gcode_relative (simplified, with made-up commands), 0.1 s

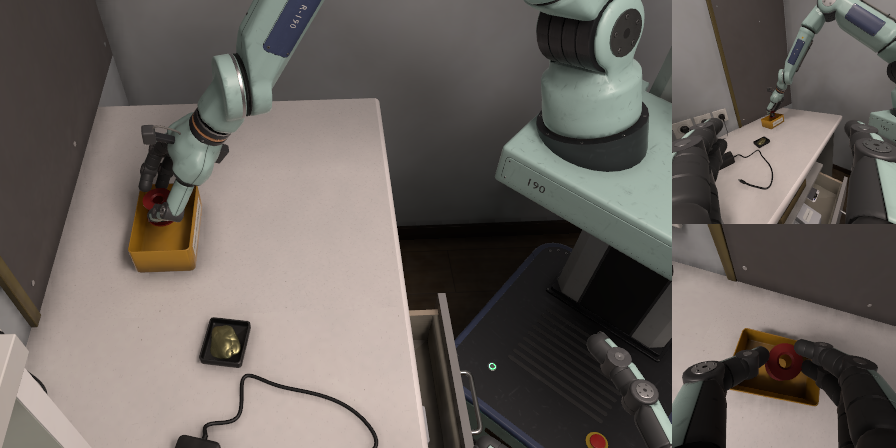R 612 -626 110, 40 -43 -81, -59 -80 14, 36, tips 0 -31 176, 15 22 176, -15 34 179. L 589 35 284, -12 -99 -7, -99 13 -4, 152, tips 0 92 177, 15 -91 178, -15 -91 178. Camera 924 49 883, -47 -42 -78, -67 74 0

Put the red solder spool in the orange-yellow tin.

T1 G91 G1 X0.3 Y0.3 Z-10.0 A0.0 B0.0 C0.0 S21.1
